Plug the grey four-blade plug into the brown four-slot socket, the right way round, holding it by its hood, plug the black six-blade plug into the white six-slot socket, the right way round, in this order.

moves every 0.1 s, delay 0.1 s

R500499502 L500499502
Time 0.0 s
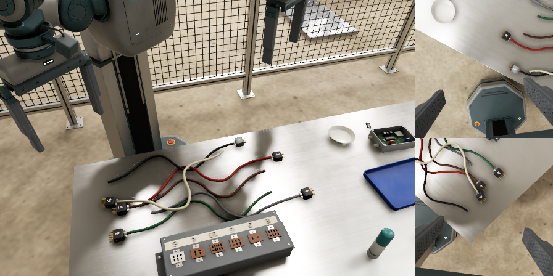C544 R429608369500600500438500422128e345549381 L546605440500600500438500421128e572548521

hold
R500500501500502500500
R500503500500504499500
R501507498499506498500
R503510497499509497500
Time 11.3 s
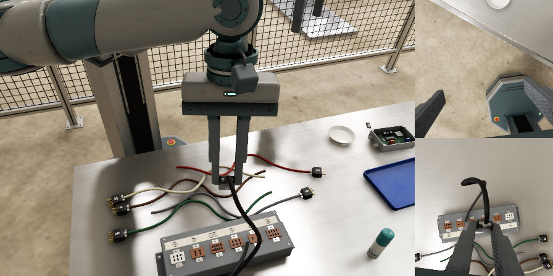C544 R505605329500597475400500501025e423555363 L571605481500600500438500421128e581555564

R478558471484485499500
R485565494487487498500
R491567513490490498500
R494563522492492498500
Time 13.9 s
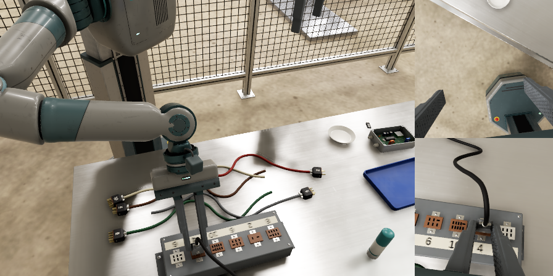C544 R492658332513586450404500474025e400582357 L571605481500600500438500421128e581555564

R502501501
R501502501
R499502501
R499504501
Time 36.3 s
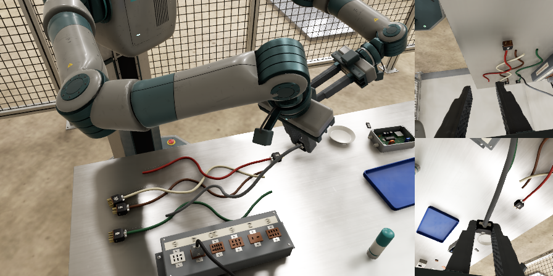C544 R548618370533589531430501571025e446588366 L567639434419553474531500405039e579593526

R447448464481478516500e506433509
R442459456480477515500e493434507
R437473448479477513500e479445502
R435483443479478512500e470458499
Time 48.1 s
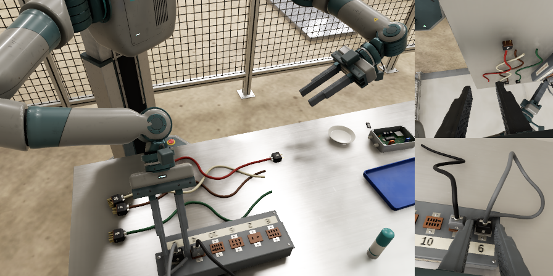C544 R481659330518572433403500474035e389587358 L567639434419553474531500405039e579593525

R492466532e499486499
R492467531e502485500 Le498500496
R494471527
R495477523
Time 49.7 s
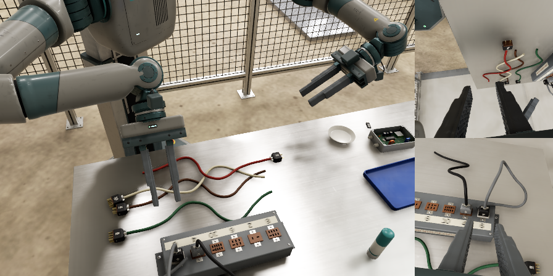C544 R477641347518572433403500474035e388580359 L567639434419553474531500405039e579593525

hold
hold
hold
hold
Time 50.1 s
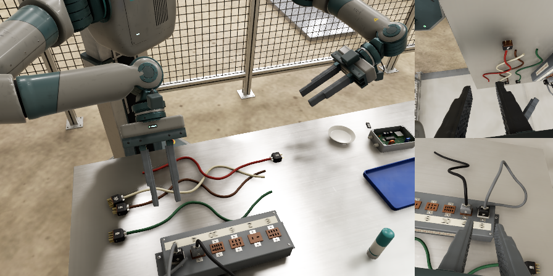C544 R477641347518572433403500474035e388580359 L567639434419553474531500405039e579593525

done
